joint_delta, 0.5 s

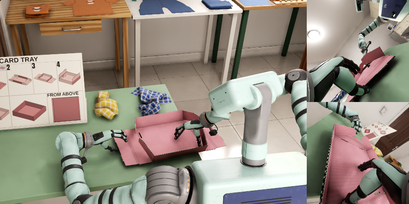R joints 125 40 -115 103 -111 19 -136, 525 56 14, -1 9 -100, 51 86 7, 81, tips 12 -11 103, 18 89 104, 3 91 106. L joints 31 51 12 78 162 -109 -42, 514 333 34, 13 -70 -70, -13 69 -71, 45, tips 12 -11 105, 18 -68 105, 3 -68 105. Torso joints 125. Base. Camera -542 397 972, 81 -15 -57, -16 -99 3

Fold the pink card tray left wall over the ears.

R492501504499485500509500t502501500i500500500m500500500 L509486491520472522502501t500500500i500500500 B500500500
